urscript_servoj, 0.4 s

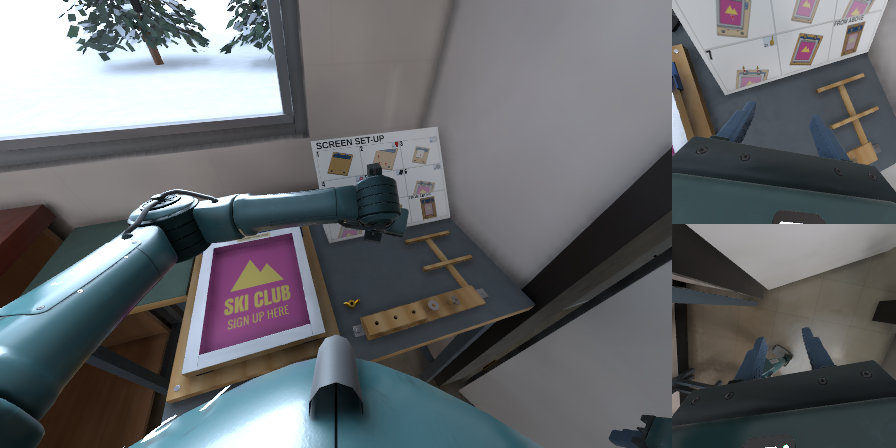R joints 75 132 -125 134 -136 45 71, 121 -489 -9, 16 -19 -97, -77 -64 -1, 50. L joints 76 5 -83 96 -138 86 73, 495 -94 136, 56 -16 -81, -27 -96 1, 76. Torso joints 374. Base. Head 0 43. Camera 113 0 507, 73 0 -68, 0 -100 0
servoj([1.3144, 2.3083, -2.1774, 2.3472, -2.3695, 0.7845, 1.2428]) # right
rq_move(140) # right
servoj([1.3205, 0.0923, -1.4479, 1.6724, -2.4064, 1.4944, 1.2672]) # left
rq_move(79) # left
set_torso([0.374])
set_base([0.000, 0.000, 0.0000])
set_head([0.0002, 0.7505])

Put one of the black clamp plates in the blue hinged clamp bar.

servoj([1.3132, 2.3128, -2.1770, 2.3521, -2.3736, 0.7861, 1.2443]) # right
servoj([1.3207, 0.0967, -1.4472, 1.6807, -2.4071, 1.4960, 1.2699]) # left
set_base([0.045, -0.035, -0.0938])
